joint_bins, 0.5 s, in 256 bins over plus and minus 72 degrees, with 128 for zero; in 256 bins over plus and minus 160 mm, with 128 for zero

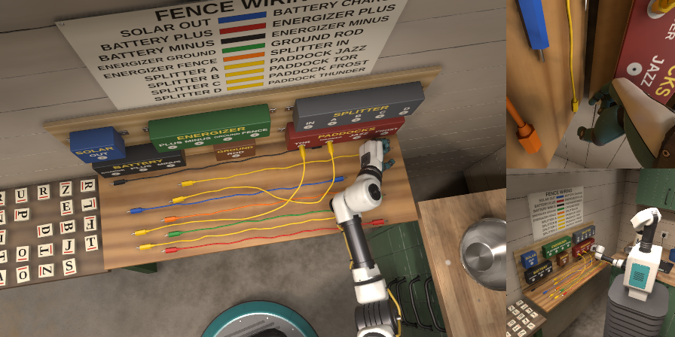R joints 16 29 75 -22 -49 -8, 518 -589 45, 1 -83 -56, 100 1 1, 29, tips 15 16 125, 15 77 126, 6 43 74, -10 40 66, -22 39 59. Torso joints 428. Base. Camera 288 -89 1293, 25 -10 -96, -37 -93 0

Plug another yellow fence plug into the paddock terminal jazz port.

130 127 123 126 131 129 75 128 128 128 128 128 128 128 128 128 128 128 128 128 128 128 128 128 128 128
